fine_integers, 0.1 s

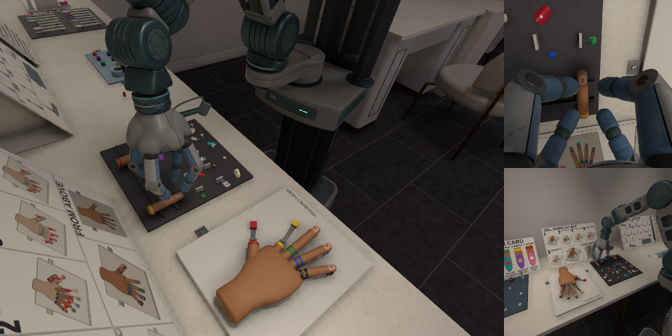R 635 45 72, 9 19 -98, 85 49 18, 38, tips 0 -28 157, 29 0 157, 0 28 157, -29 0 157. Base. Camera 860 379 510, -60 -38 -70, -61 79 9
63456,4478,7211,-15434,-26980,-3366,3765,0,-2850,15728,2860,0,15713,0,2815,15735,-2864,0,15707,0,0,0

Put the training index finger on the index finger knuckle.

63461,4487,6807,-15453,-26986,-3360,3808,0,-2770,15748,2824,0,15725,0,2853,15748,-2819,0,15714,22,0,3
